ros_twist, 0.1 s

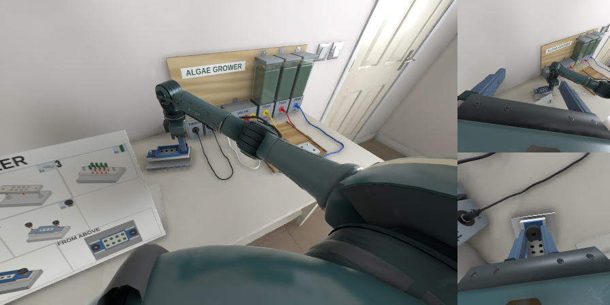R 595 -78 934, 0 0 -100, -97 22 0, 28. L 414 173 1360, 82 -46 -35, -56 -79 -26, 110. Base. Head -26 43. Camera 104 -36 1328, 65 -32 -69, -44 -90 0

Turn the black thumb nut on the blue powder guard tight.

right_twist: {linear: {x: 0.000, y: 0.000, z: 0.000}, angular: {x: 0.03, y: -0.01, z: 2.07}}
right_gripper: {position: 0.044}
left_twist: {linear: {x: 0.000, y: 0.000, z: 0.000}, angular: {x: 0.00, y: 0.00, z: 0.00}}
left_gripper: {position: 0.110}
cmd_vel: {linear: {x: 0.000, y: 0.000}, angular: {z: 0.00}}
head: {pan: 0.00, tilt: 0.00}
